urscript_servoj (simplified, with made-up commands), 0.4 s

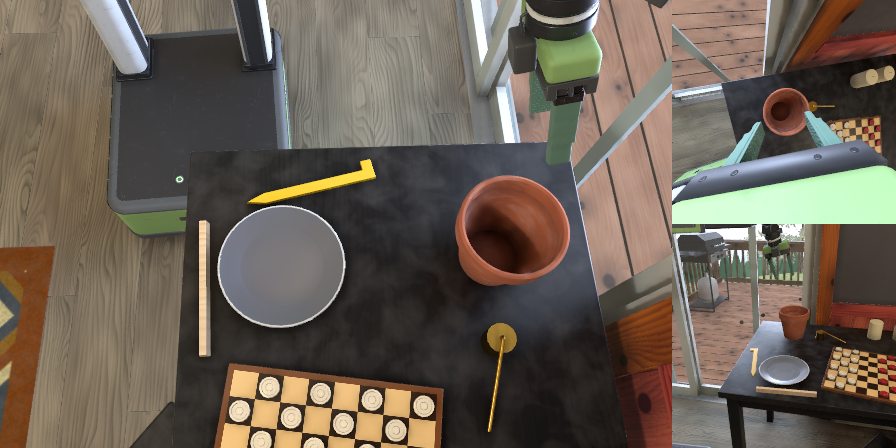R joints -48 171 -4 -71 -40, 581 564 320, 26 20 -94, 96 -6 26, 70. Torso joints 822. Camera 896 287 896, -36 4 -93, 10 100 1
servoj([-0.8355, 0.171, -0.0652, -1.2382, -0.6946])
rq_move(93)
set_torso([0.822])

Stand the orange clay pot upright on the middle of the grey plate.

servoj([-0.8550, 0.173, -0.0603, -1.2316, -0.6447])
